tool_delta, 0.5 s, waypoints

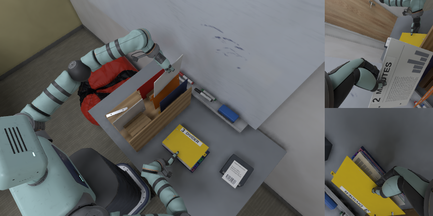R -1 1054 254, 70 8 71, -3 100 -9, 0, tips 13 35 104, 18 43 106, 5 43 105. L -25 736 573, 30 92 27, -68 0 73, 0, tips 14 -32 104, 19 -44 105, 4 -43 106. Base. Camera 1872, -7 89 45, 100 8 0

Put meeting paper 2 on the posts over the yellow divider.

R497497500498502479500t505532482i498478488m499490494 L499487480502500492500t501483493i498509495m500506497 B500500500
